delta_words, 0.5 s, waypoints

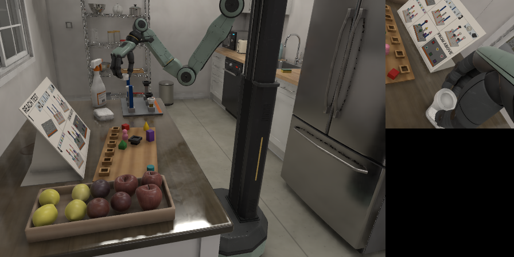R -335 310 1406, -2 100 -4, -64 -4 -76, 36, tips 20 26 149, 31 81 150, 8 80 150, -14 51 68. Base. Camera 1462, 2 39 92, 100 -4 0

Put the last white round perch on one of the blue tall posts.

R left 31 up 15 away 197 tipaway 1 cw 24 close 14t501515497i499492498m500493498r500499501 B500500500
